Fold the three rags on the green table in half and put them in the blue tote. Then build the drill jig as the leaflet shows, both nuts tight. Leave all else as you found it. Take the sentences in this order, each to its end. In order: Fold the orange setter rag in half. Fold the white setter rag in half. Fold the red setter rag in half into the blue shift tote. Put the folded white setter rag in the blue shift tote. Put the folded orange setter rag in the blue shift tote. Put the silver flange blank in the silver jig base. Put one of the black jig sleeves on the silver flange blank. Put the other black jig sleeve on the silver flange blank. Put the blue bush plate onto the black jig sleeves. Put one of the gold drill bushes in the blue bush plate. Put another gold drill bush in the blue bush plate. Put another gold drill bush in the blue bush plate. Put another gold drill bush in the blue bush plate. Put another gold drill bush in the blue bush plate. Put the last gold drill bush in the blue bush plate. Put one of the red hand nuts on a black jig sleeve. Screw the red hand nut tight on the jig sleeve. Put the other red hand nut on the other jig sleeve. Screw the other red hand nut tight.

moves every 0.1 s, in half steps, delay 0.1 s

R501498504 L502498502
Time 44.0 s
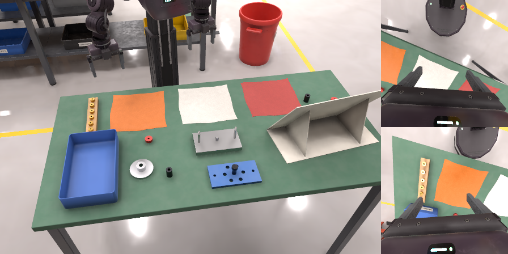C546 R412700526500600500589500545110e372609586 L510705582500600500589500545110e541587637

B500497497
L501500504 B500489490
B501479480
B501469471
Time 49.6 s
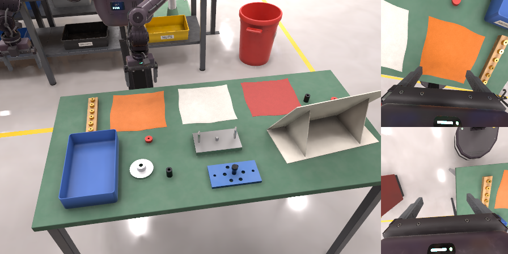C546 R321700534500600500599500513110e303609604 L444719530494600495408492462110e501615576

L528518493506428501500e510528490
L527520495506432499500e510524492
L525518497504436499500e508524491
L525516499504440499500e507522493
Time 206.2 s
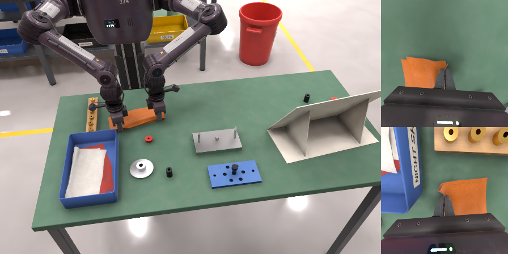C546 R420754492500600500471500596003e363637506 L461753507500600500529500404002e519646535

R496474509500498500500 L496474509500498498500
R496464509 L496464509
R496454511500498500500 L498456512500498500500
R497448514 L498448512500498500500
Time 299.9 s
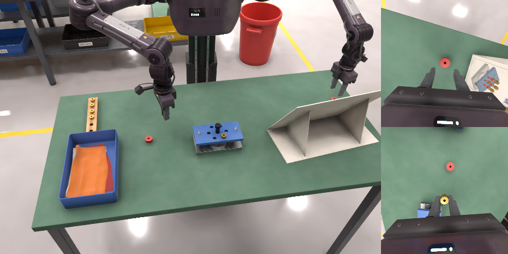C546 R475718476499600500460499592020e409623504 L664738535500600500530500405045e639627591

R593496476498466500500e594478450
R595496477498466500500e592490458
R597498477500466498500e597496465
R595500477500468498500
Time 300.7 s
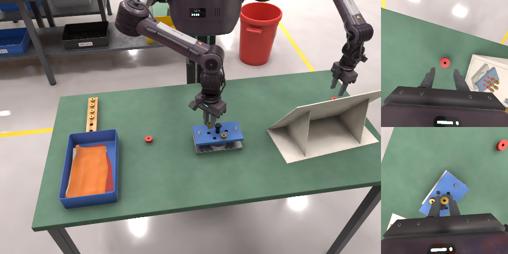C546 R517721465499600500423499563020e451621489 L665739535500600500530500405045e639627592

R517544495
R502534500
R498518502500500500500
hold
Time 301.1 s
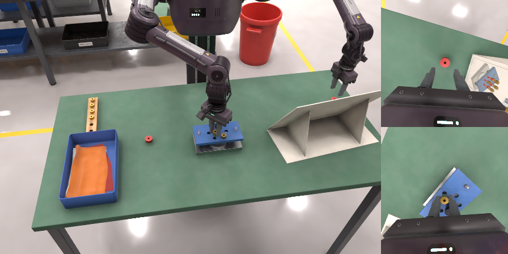C546 R520730464500600500420500561020e458627488 L664738535500600500530500405045e639627592

R499498504
hold
hold
hold
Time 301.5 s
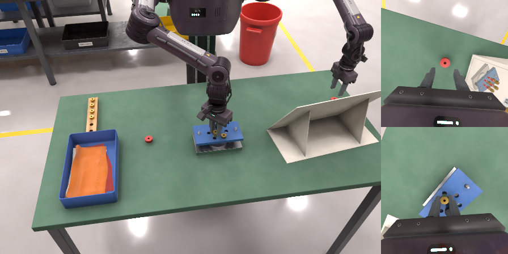C546 R521730464500600500420500560020e459628488 L665739535500600500531500405045e639627592

R493498503
hold
hold
hold
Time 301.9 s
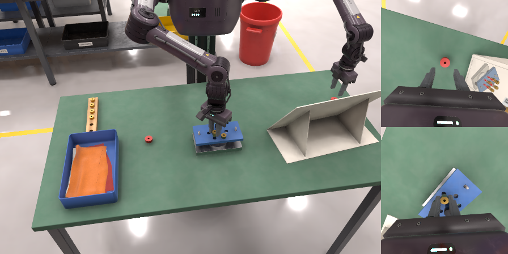C546 R520730464500600500420500560020e458628488 L664738535500600500530500405045e639627592

R498500502
R498504500
R498506500
R498506502
R498508502
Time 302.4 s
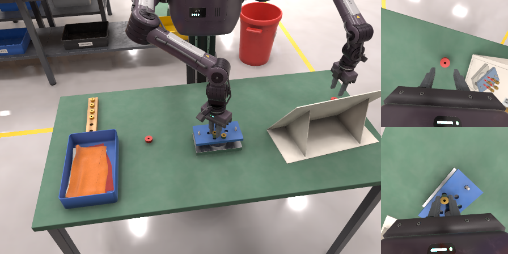C546 R520731464500600500420500560020e459628488 L664739535500600500530500405045e639627592

R498508502
R500506502
R500506502
R498506502
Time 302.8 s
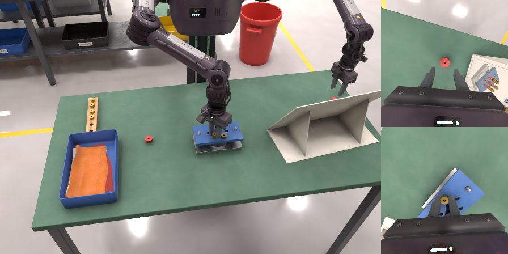C546 R520733464500600500420500560020e459629488 L664739535500600500530500405045e639627592

R498506502
R497508504
R497508504
R498506502
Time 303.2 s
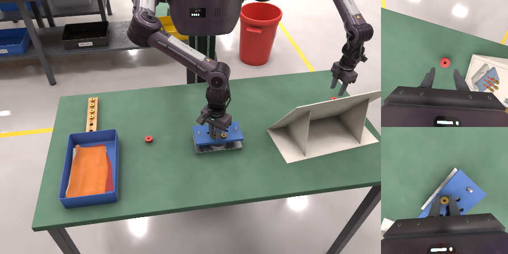C546 R520735464500600500420500560020e459631488 L664739535500600500530500405045e639627592

R498506502
hold
R497504504
R498498502
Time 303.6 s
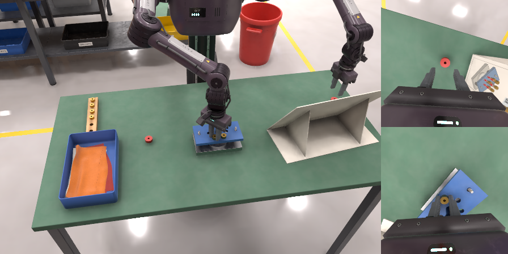C546 R520736464500600500420500561020e460631488 L664738535500600500530500405045e639627592

hold
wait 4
R497498504500500500510
R497498504500500500507
hold
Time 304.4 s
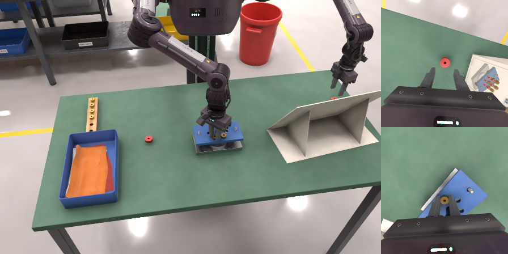C546 R520736464500600500420499560020e460631488 L664739535500600500530500405045e639627592

hold
hold
hold
R498492502
R498478502
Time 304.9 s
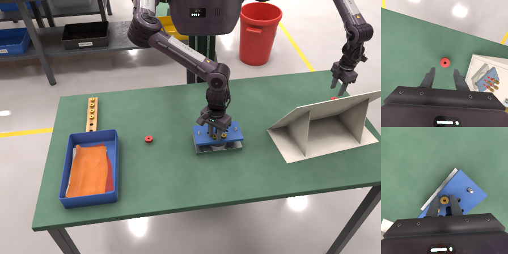C546 R520736464500600500420500560027e460631488 L664739535500600500530500405045e639627592

R497458504
R497442504
R476442509500506500500
R440456522500518500500
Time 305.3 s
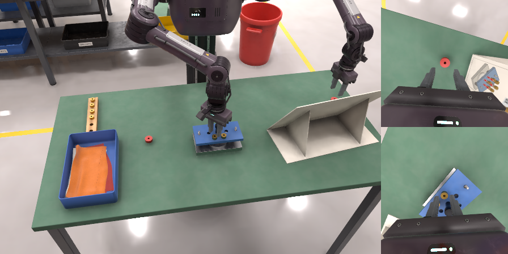C546 R520728464500600500420500561027e457627488 L664739535500600500530500405045e639627592

R410474531500528500500
R399490534500532500500e407492516
R401498535500532500507e410496522
R405502534500532500500e410500529
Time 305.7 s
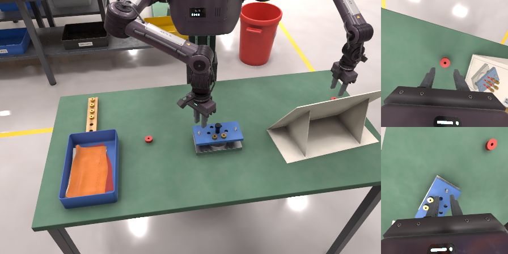C546 R503721469500600500433500574027e439623490 L664738535500600500530500405045e639626592

R407504534500534500500e417506534
R410504533500534500500e421502539
R410504533500534500500
R410504531500532500500
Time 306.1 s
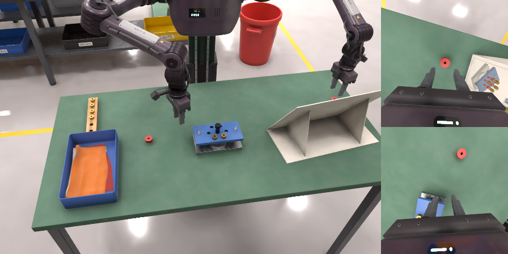C546 R483722476500600499454501589034e419623498 L664739535500600500531500405045e639627591

R410506531502532500500
R412506531502534500500
R414506529500534500500
R414506529500534500500
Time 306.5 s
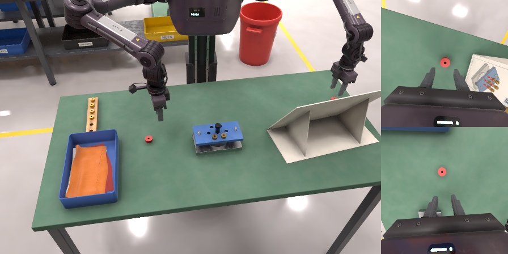C546 R463723482500600500478500598034e402625511 L664738535500600500531500405045e639627591

R414506531500532500500e448502573
R414506531500532500500
R412504529500534500500
R412506531500534500500
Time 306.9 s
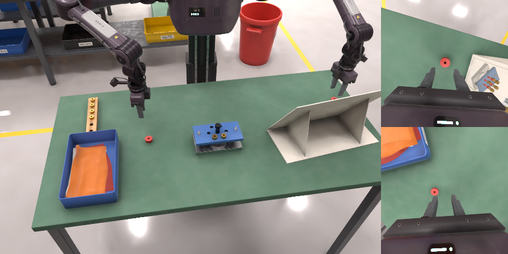C546 R445725488500600499504501600034e389626528 L664738535500600500530500405045e639626591

R412506531500532500500
R410506531500532500500
R408506530500534500500
R406506532500534502500
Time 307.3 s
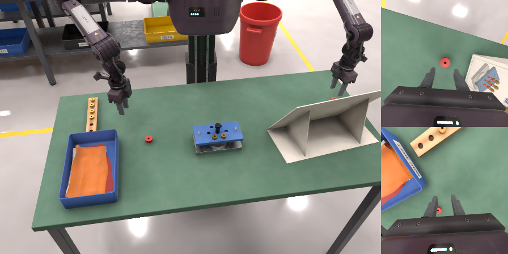C546 R425726495501600499529500596034e382629548 L664738535500600500530500405045e639626591

R403508533500532502500
R403508533500532500500e502514572
R403514533500530500500e504516562
R406524532500526500500e505512546
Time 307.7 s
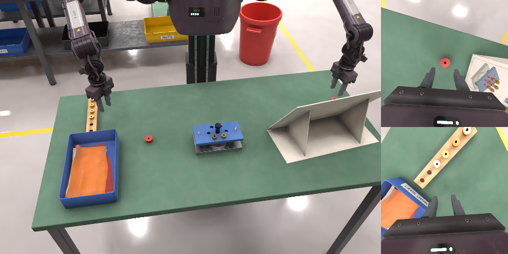C546 R404728501500600499553501585034e381631566 L664738535500600500530500405045e639627591

R421536529500520500500
R447548520500514500500
R469550512500508502500
R487540503500504502500
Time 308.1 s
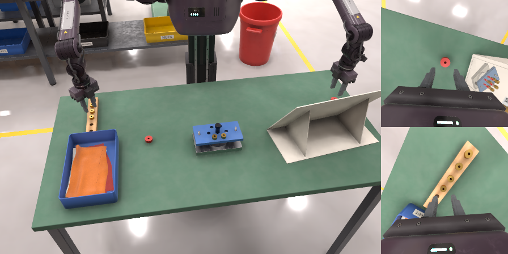C546 R387736507501600500565500576034e381632572 L664738535500600500530500405045e639627591

R496526501
hold
hold
hold
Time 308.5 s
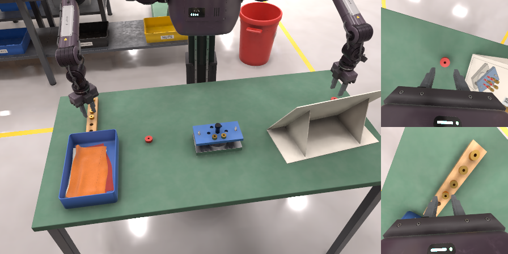C546 R385742507500600500567500574034e381632569 L664738535500600500530500405045e639627591

R500500502
hold
R502504502
R502508502
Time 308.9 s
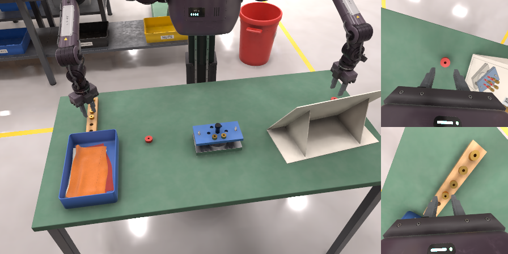C546 R385742507500600499567501574034e381632569 L664738535500600500530500405045e639627591

R501512504
R501516504
R502518502e496494479
R502518502e497492477
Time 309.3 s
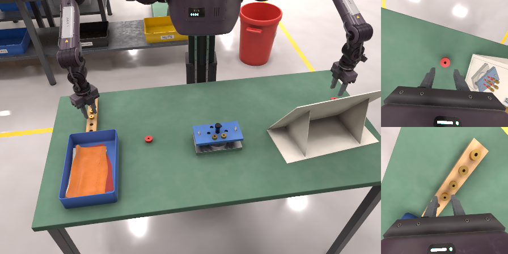C546 R386745507500600499567500574034e381632568 L664738535500600500530500405045e639627591

R502514502
R500508502500500500500
hold
hold
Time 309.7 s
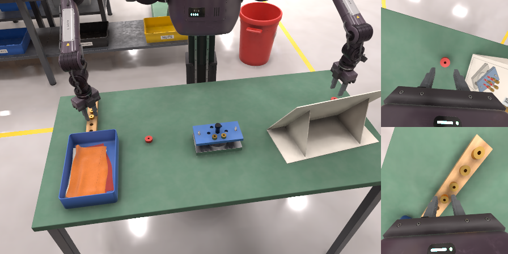C546 R386748507500600500567500574034e381631564 L664738535500600500530500405045e639627591

R500500502
hold
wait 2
R502500502
hold
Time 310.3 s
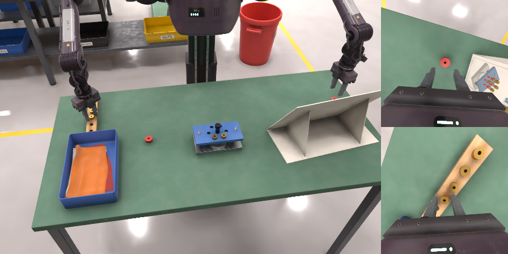C546 R386748508500600500567500574034e381631564 L664738535500600500530500405045e639627591

R502500502
hold
hold
hold
R500498502500500500467
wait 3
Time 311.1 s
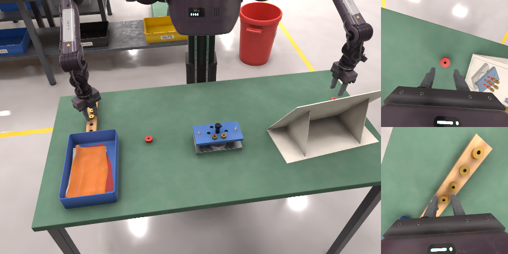C546 R386748508500600500567500574034e381631564 L664738535500600500530500405045e639627591

hold
hold
R500500502
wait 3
R500486502
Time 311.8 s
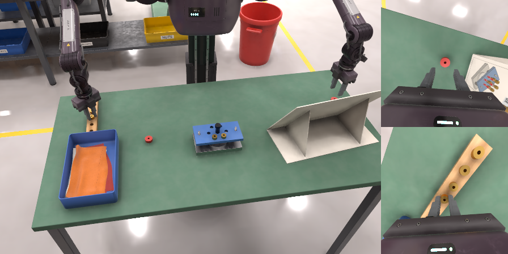C546 R386748508500600500567500574020e381631564 L664738535500600500530500405045e639627591

R500470502
R500452502
R502438500
R513426498
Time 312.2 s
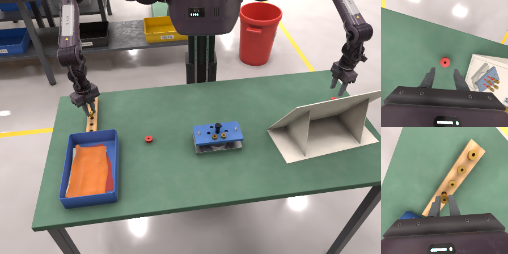C546 R386740508500600500567500574020e381630568 L664738535500600500530500405045e639627591

R527422495
R553436488
R577454483e500508480
R590470480502500498500
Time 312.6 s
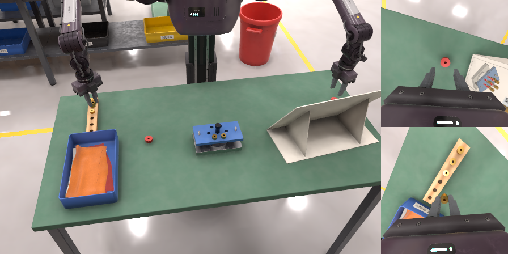C546 R395726506500600500567501574020e381629573 L664738535500600500530500405045e639627591

R592478478
R594484480
R593486482
R593488482
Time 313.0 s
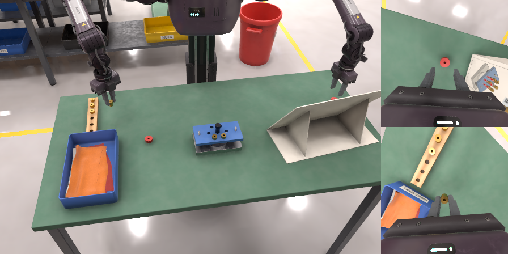C546 R416721501500600501567500574020e381630562 L664738535500600500530500405045e639627591

R594490480
R594494480
R594494480e524492403
R594494480e535492399
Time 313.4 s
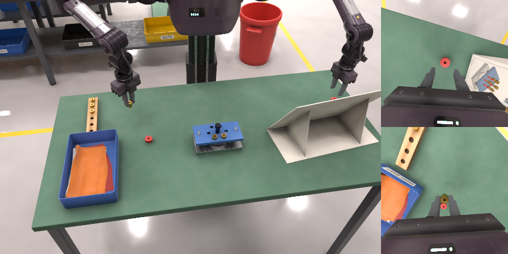C546 R437719496500600501567500574020e383629544 L664738535500600500530500405045e639627591

R592496480e542494403
R594496480e554488405
R594496480e562480405
R592496480e571478411
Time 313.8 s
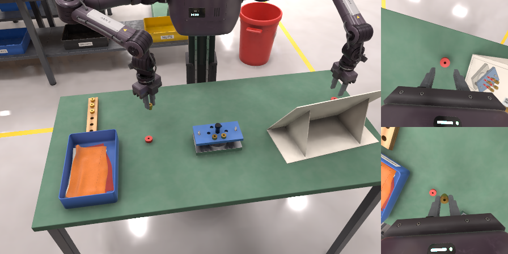C546 R458719492500600500567500574020e393627522 L664739535500600500530500405045e639627591

R592496480e580472416
R592498480e582484427
R592496480e582498437
R591496482e583504445
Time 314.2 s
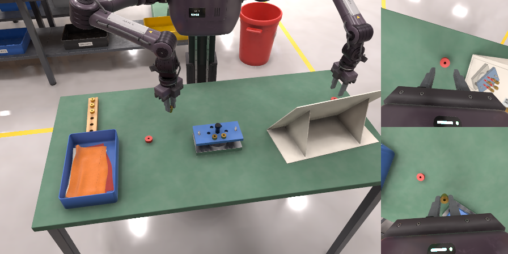C546 R479718487500600501567500574020e410622504 L664739535500600500530500405045e639627591

R591498482e590498451
R591498482e596482458
R592498480e595486466
R590506480e591504474
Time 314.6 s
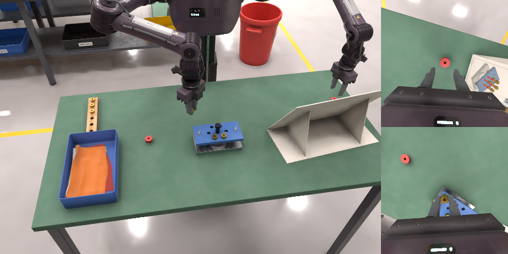C546 R500718482500600500567500574020e430621493 L664739535500600500530500405045e639627591

R585518483e590516480
R562536486
R538546492
R515544497
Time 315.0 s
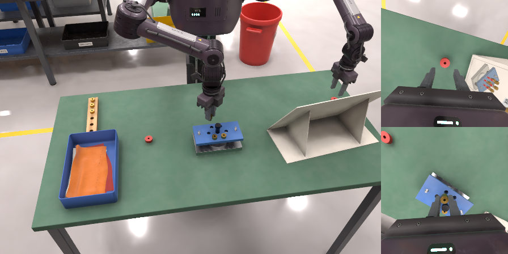C546 R517724479500600501567500574020e449624489 L665739535500600500530500405045e639627592

R502532500
R497516504
hold
hold
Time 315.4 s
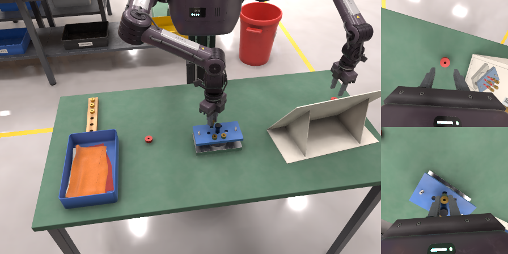C546 R518730478500600500567500574020e452628488 L664738535500600500530500405045e639627592

hold
hold
hold
R496498501
hold
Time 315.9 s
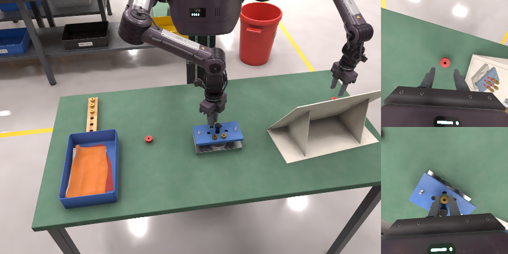C546 R519730478500600500567500574020e452628488 L664739535500600500530500405045e639627591

hold
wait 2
R499504504
R499508506
R497508504
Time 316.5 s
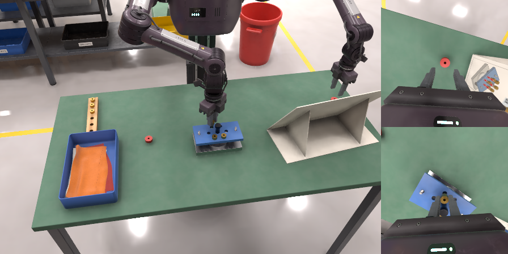C546 R518730478500600500567500574020e452629488 L664739535500600500530500405045e639627592

R497506504
R497506504
R498508502
R500508502
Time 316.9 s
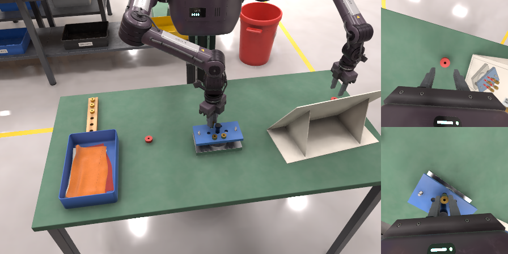C546 R518732479500600500567500574020e452630488 L664739535500600500530500405045e639627592

R499508504
R498506502
R498506502
R498508502
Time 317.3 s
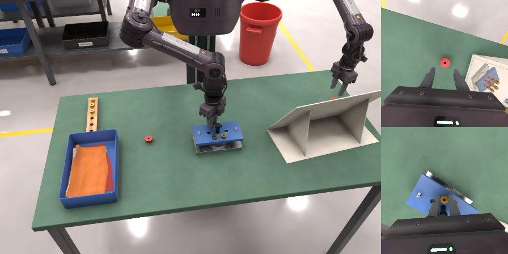C546 R518734479500600500567500574020e453631488 L664739535500600500530500405045e639627592

R498508502
R498506502
R498504502
R498504502
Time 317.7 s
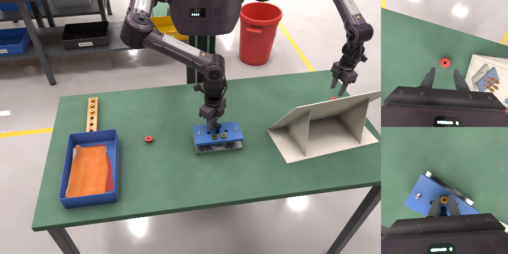C546 R518736479500600500567500574020e453632488 L664738535500600500530500405045e639627592

hold
R498500502
hold
hold
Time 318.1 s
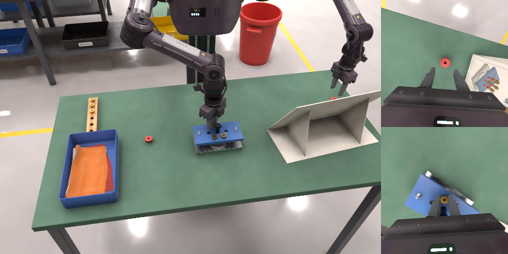C546 R518736479500600500567500574020e453632488 L664739535500600500530500405045e639627591

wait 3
R498500502500500500510
R498500502500502500506
hold
hold
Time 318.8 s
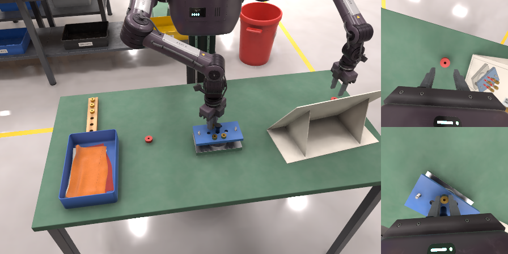C546 R518736479500600500567500574024e453632488 L664739535500600500530500405045e639627591

hold
R499488504
R499474504
R497456504
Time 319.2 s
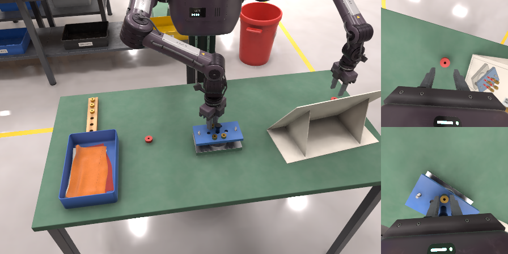C546 R519734479500600500568500574026e453632488 L664739535500600500530500405045e639627592

R495442503
R472444508
R432458521
R407476528e417474516
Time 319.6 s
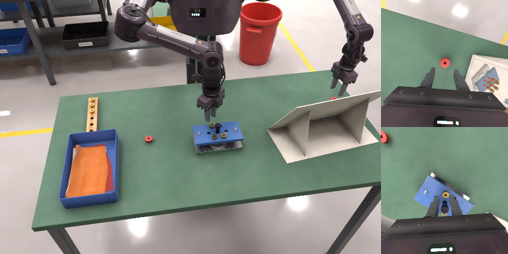C546 R514723480500600500567500574026e448626489 L665739535500600500530500405045e639627592

R400492531500500500507
R399500532
R399504532
R402504531
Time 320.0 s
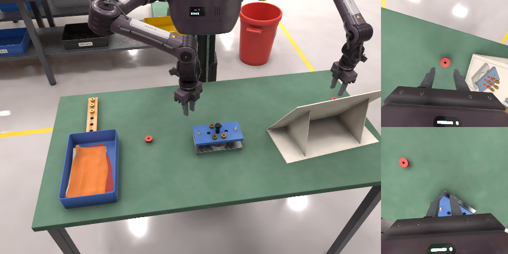C546 R492722486500600500568500574026e428623494 L664738535500600500530500405045e639626591

R401504533
R399504532e418494561
R399506532e420494569
R401506533e423502578
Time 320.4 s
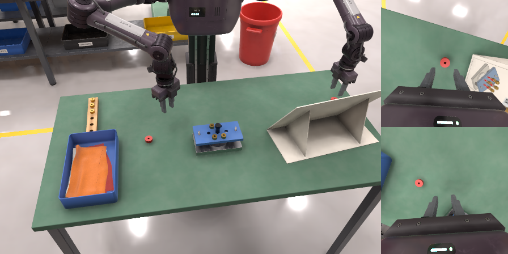C546 R471723493500600500567500574033e408622506 L664739535500600500530500405045e639626591

R400506531
R400506531
R400506531
R402508531498500500500
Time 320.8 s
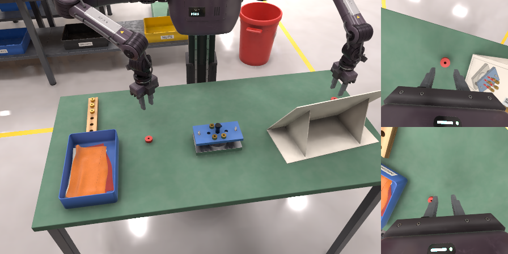C546 R449724499500600500567500574033e390624526 L664738535500600500530500405045e639626591

R401508533
R399506532
R400506531
R400508531
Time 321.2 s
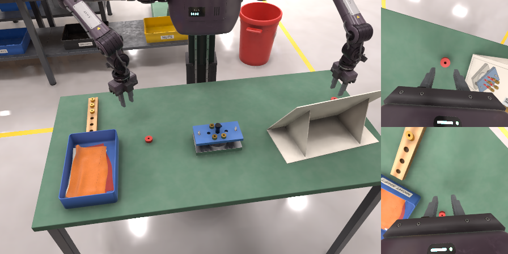C546 R427726505501600499567500574033e381629554 L664738535500600500530500405045e639626591

R399508532
R400508531
R400508531
R404514529
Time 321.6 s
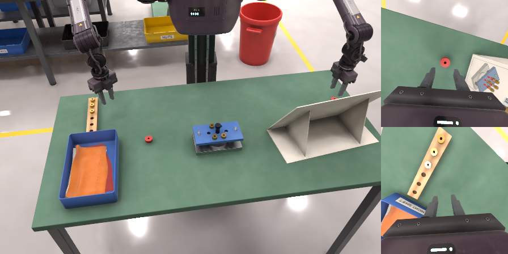C546 R405728512501600500567500574033e382632575 L664738535500600500530500405045e639626591

R406524530500500502500
R421538525
R448550516
R472550508
